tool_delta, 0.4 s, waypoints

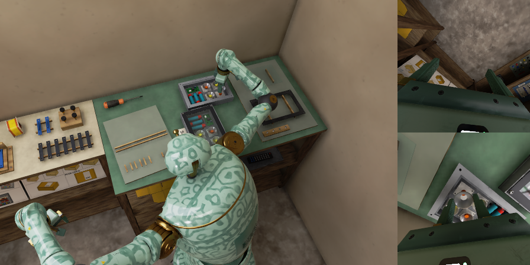R 180 1266 1080, 1 100 0, -36 0 -93, 43. L -495 1258 320, 1 100 1, -56 1 -83, 110. Base. Camera 2138, 4 85 53, 100 -5 0

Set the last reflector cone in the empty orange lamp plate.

R500500502500500500495 L499501501499500501500 B500500500
